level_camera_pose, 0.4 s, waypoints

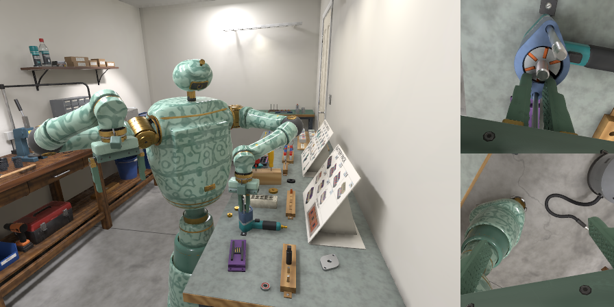R -319 288 708, 0 100 0, -78 0 -63, 110. L 34 519 945, -1 100 -2, 96 0 -28, 14. Base. Camera 613, -1 29 96, 100 4 0
R420572427500600500422500437110 L509630486499600498596500472014 B500500500

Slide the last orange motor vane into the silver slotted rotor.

L508626486
